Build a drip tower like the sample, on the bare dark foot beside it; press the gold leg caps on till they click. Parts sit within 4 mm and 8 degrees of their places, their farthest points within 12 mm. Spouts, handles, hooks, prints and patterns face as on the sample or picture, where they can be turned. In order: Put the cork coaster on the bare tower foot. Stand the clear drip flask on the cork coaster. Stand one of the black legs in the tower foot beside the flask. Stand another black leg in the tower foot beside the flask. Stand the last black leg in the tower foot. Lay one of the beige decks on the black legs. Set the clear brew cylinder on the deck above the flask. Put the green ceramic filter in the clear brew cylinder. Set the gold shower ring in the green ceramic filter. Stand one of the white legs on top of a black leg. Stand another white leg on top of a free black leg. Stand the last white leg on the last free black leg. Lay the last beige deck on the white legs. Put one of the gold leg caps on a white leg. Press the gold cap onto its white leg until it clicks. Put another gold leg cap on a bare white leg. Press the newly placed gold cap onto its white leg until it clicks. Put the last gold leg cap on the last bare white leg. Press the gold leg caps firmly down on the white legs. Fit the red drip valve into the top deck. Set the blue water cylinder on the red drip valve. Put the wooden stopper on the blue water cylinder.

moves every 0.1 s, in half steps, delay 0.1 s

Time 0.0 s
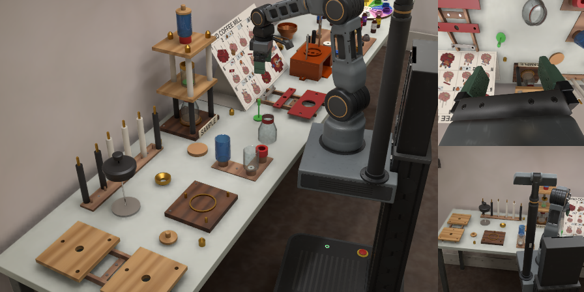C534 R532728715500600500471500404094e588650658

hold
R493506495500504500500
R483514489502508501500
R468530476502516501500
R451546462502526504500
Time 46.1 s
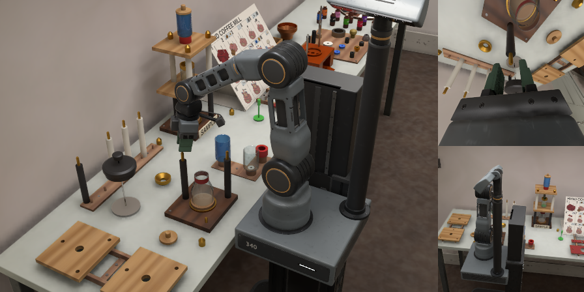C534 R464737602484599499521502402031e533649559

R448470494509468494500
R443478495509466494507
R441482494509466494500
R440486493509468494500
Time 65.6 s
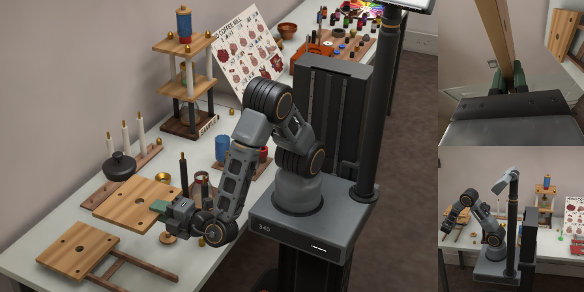C534 R449733525413503550503600499014e525662541

B434500499
B433500500
B433500500
B435500500
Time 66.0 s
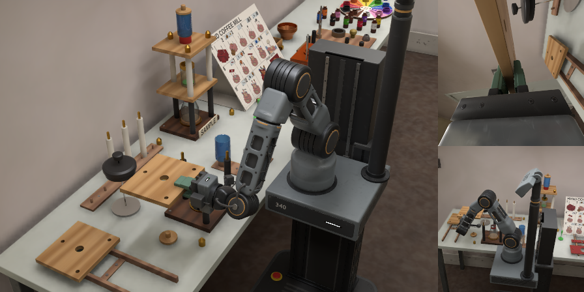C534 R465733553413503550503600498014e539662566

B439500499
B444500499
B451500500
B457500500
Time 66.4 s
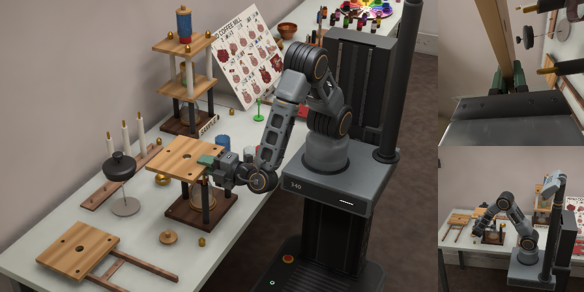C534 R479733576413503550503600498014e553662589

B466500500
B475500500
B485500500
hold
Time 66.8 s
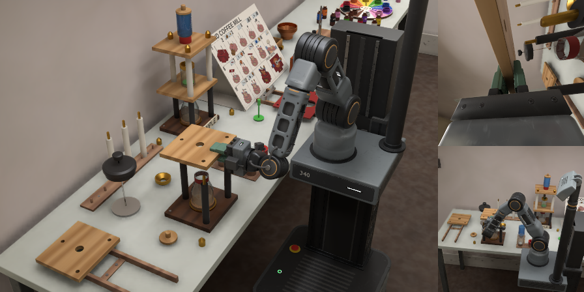C534 R487733590413503550503600498014e561662603

hold
hold
hold
R500500500
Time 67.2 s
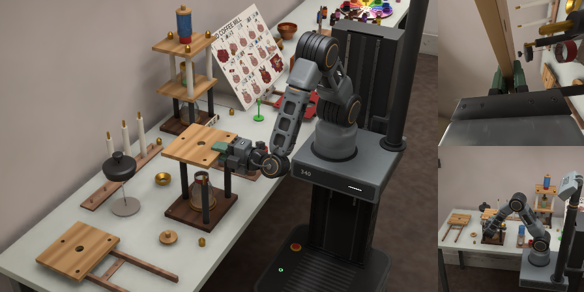C534 R488733591413504550503600499014e562662604

R499512494501500503500
R497524491502500504500
R495528487504500505500
R495526487
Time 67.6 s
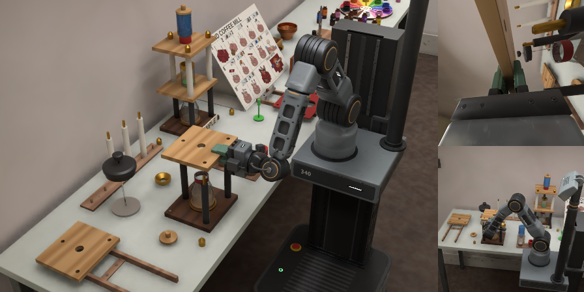C534 R488736590413502550502600499014e560664601

R497516493
hold
hold
hold
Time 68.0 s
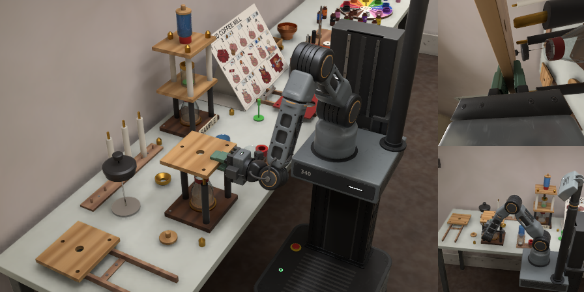C534 R487740588413501550501600500014e558667598

R502500501
R501502503
R499510502
R500518500502502501500
R501528498
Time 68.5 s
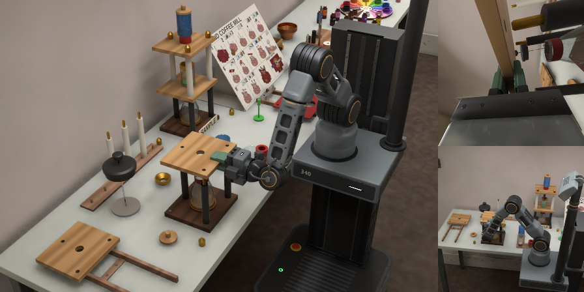C534 R487741589413501550501600500014e557668598

R500536500501500503500
R500532500
R500526500
R500514500
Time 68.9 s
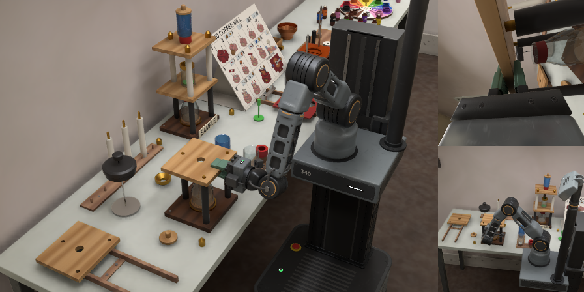C534 R487748589414500551500600500014e554673594

hold
hold
R502500501500500500518
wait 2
R500500500
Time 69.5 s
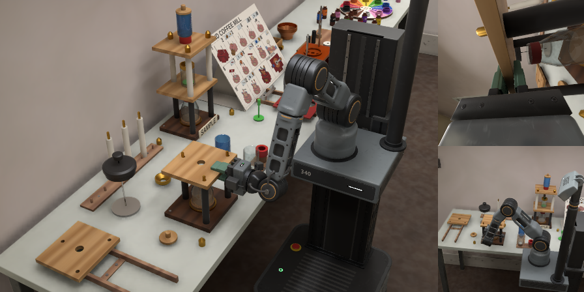C534 R487750589414500551500600500014e554674593

hold
hold
hold
hold
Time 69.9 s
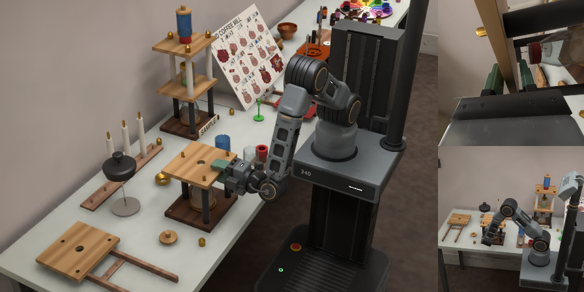C534 R487750589414500551500600500032e554674593

R503500499
R514500493
R530498484
R547498474
R555500470498500496500
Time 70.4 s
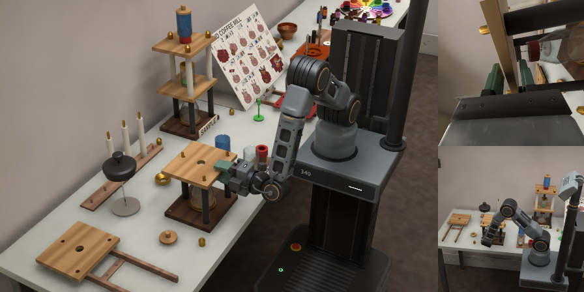C534 R489750587414500551500600500032e556674592

R549500485495504487500
R543496505489508478500
R537492523486510474500
R533492533486512471500
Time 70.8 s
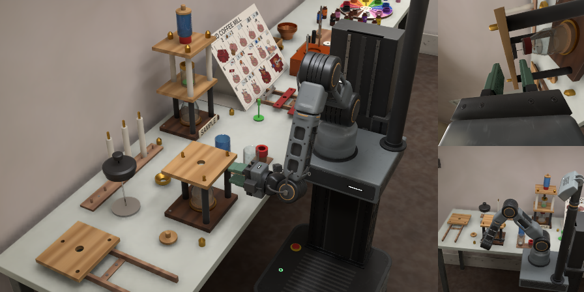C534 R501750584416510553509599495032e563669592

R532492539484512470500
R529492539484510470539
R529494539484510470500
R530496542484512470500
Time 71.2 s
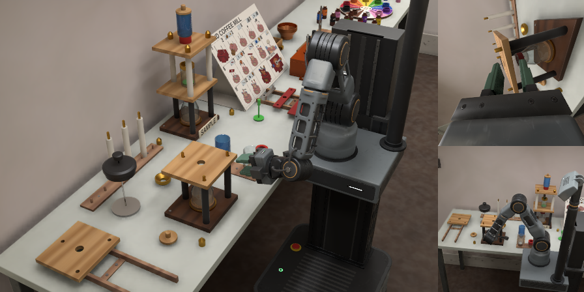C534 R509748591425535556530594482032e570660604

R528500544486512471500
R527502542484510470500
R526504544484510470500
R522508546484510470500
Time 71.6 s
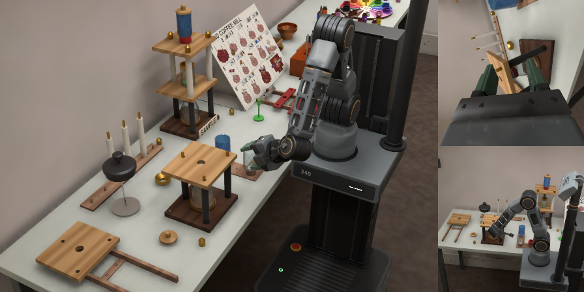C534 R515748600440557556548582468060e575653617

R517512546486510471500
R514514546486510471500
R509516547484510470500
R503516546485510468500
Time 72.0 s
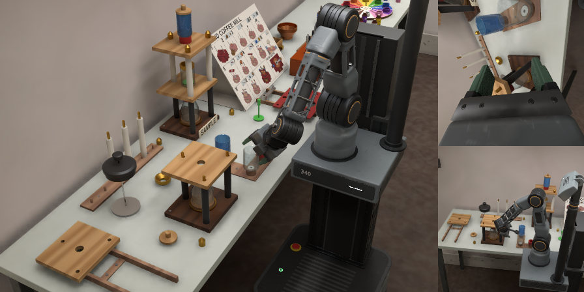C534 R520750611459575552562565455071e579650627

R500516543484510470500
R497518544484510470500
R495518543486510471500
R492520540486510471500
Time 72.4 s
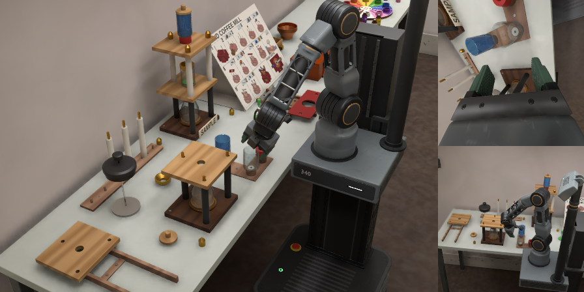C534 R520754621482588544571542443071e579650632

R489520541486510471500
R489518541486508471500
R490520539486508471500
R491520535486508471500
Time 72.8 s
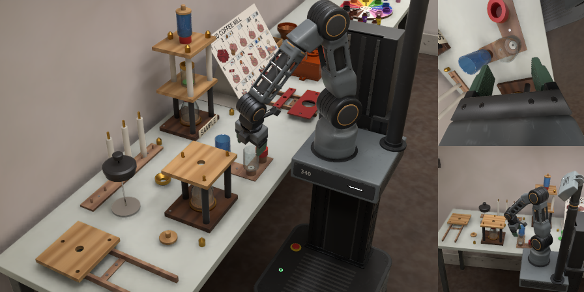C534 R518758630506594533573519434071e572651632

R495518525489506478500
R500514514493504486500
R501508506
hold
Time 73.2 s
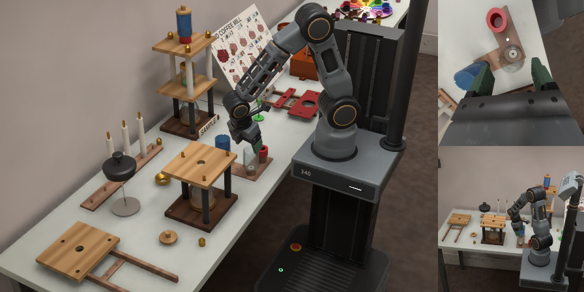C534 R517762636524594524571500430071e563654634

hold
hold
R504512505
R508528510
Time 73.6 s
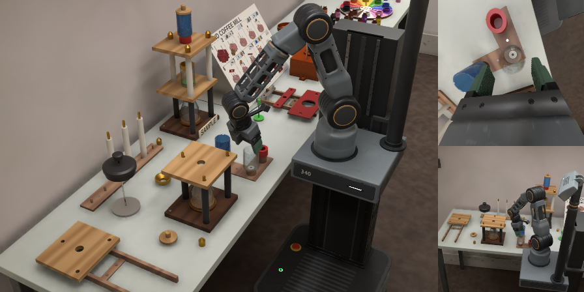C534 R517763636524594524571500430071e562654634

R509538511
R510542510
R509534508
R505520506
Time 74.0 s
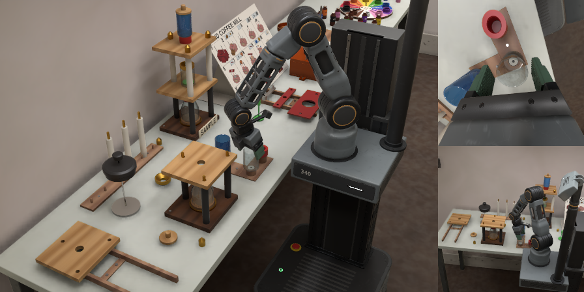C534 R519771639524594524571500430071e557656633

R503508502
hold
R500500500
R500500500500500500478
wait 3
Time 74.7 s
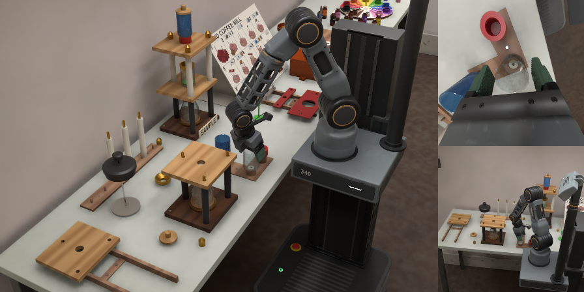C534 R519773639524594524571500430071e556656633

hold
hold
hold
hold
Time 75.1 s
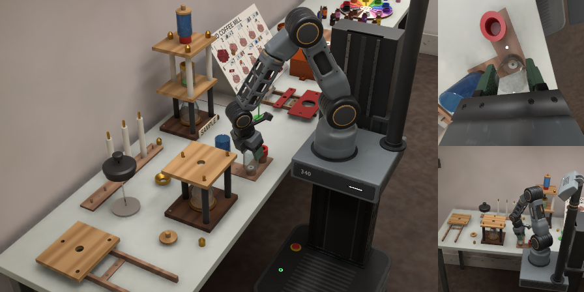C534 R519773639524594524571500430052e556656633

R500500500500500500496
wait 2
R500484500
R500466500
R498450499
R492438497500502500500
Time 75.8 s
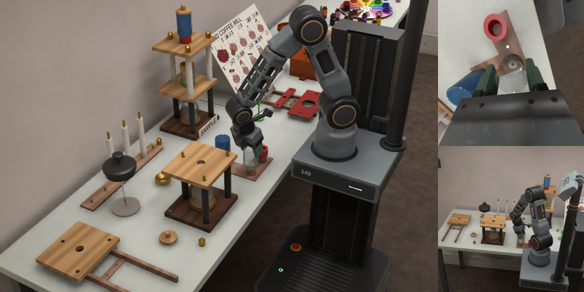C534 R519768639524594524571500430052e559655634

R482422490500504500500
R471414482500508500500
R464412475500514500500
R460414470501520498500
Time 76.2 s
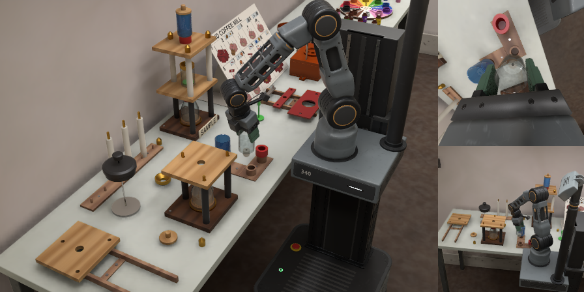C534 R514750636524594523568500426052e568652635

R456416465501520498500
R455422460498518499500
R451428452500516500500
R448434448500512500500
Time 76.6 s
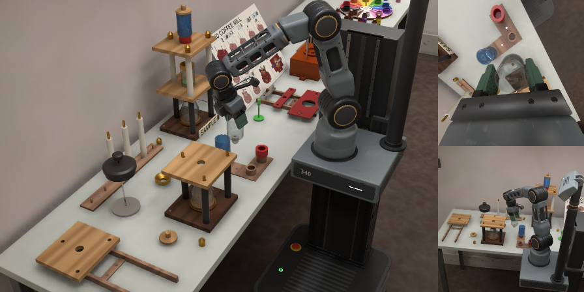C534 R505732628528594519556500417052e568652634

R445446438
R444458430
R442476422500498500500
R442492419500494500500
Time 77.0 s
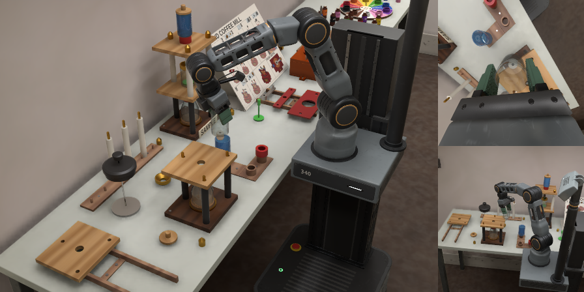C534 R492721614529594518553500415052e559655630

R445512421500490500500
R450526427500488500500
R462530445499490502500
R475526469499494502500
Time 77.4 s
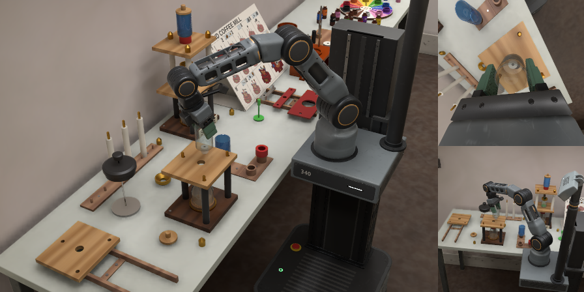C534 R481724598528594520559500420052e546664620

R491514489
R498506496500498500500
hold
hold
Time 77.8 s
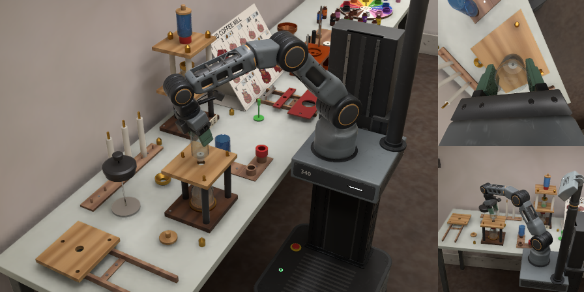C534 R479726595527594521561500421052e542668618

R501502503
R501504503
R501510503
R501518503
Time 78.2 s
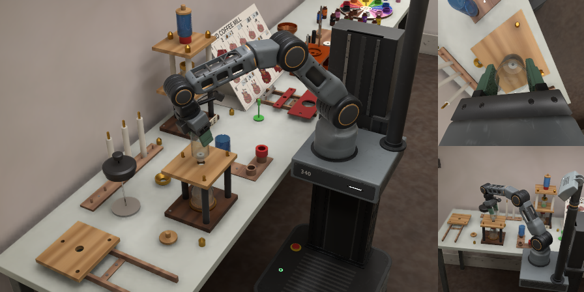C534 R479727595527594521561500421052e542668618

R500524500
R498526499
R500526500
R500520500
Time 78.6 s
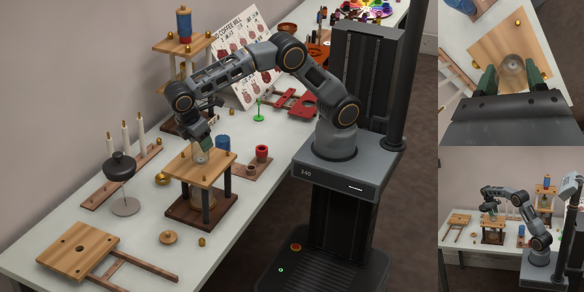C534 R479732595527594521561500421052e542668617

R500510500
hold
hold
R500500500500500500511
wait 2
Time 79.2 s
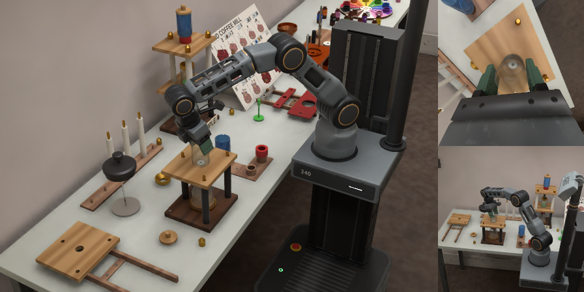C534 R479735595527594521561500421052e541669617

hold
hold
hold
R500498500
R495484497
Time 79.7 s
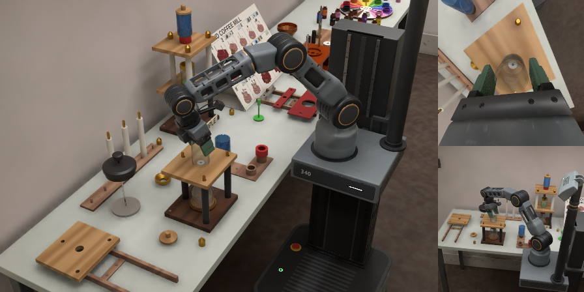C534 R479735595527594521561500421063e541669617

R492466494
R492456494
R495452504
R508454537
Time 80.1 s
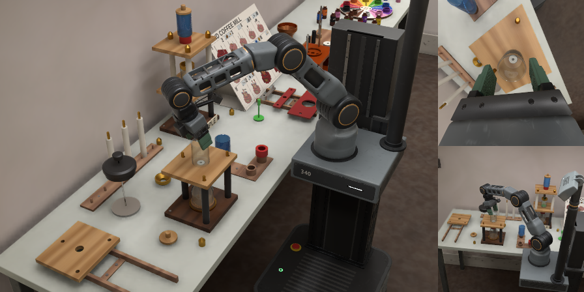C534 R477727594527594521561500421063e541669617

R523462569
R534478589
R537496595
R538510596
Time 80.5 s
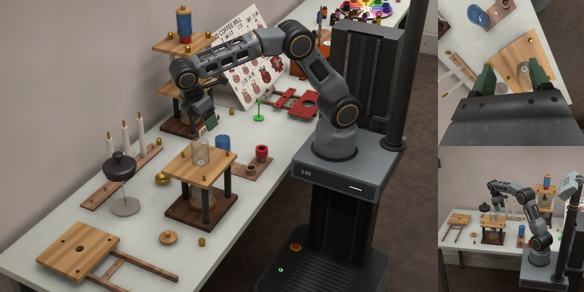C534 R483720610527594521561500421063e548662624

R538518596500498500465
R538524594498496503500
R538528594498496506500
R537530591497496508500
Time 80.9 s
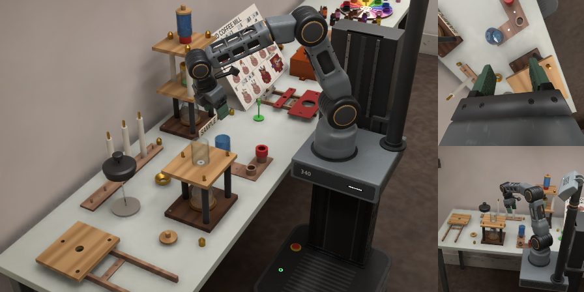C534 R491725631525595520563500422062e558655633

R536534590497494508500
R535536591495496507500
R535538591495498507500
R536538590495500507500
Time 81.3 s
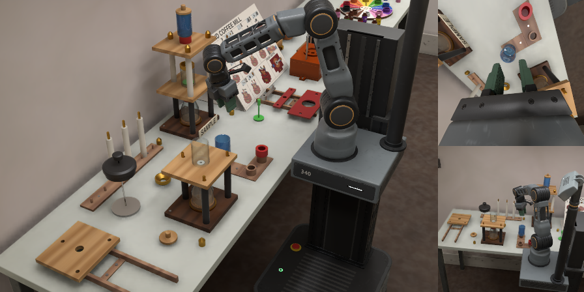C534 R500733652519597517565501424028e568652638

R534538589495502507500
R534538589495504507500
R535538591497506508500
R535540591497508508500
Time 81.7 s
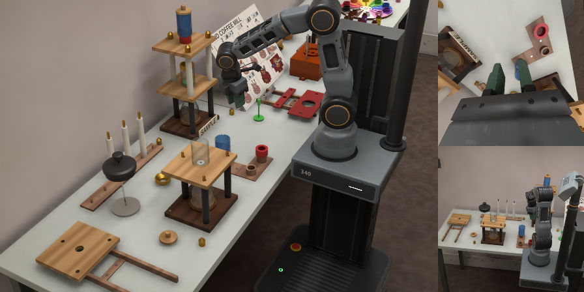C534 R508741672514598513563501423028e572651643

R535540591495512507500
R533538590495514507500
R535538591495516507500
R533538590495518507500
